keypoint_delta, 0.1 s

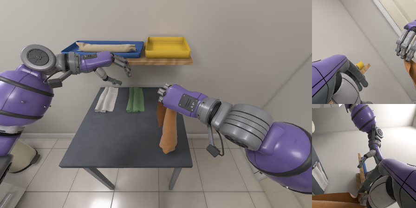R 40 267 299, -16 53 83, -91 -41 9, 0, tips 15 46 122, 22 56 125, 4 54 124, -13 51 122. L -121 244 383, 53 81 25, -74 59 -33, 30, tips 15 -24 124, 21 -70 125, 4 -69 125, -13 -70 121. Base. Head 0 45. Camera 561, 0 70 71, 100 0 0

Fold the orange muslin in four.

R500486506502515491496507496t502514493i498487495m500497498r500500500 L476515486512493503504495498t500501500i500500500m500500500r500500500 B500500500
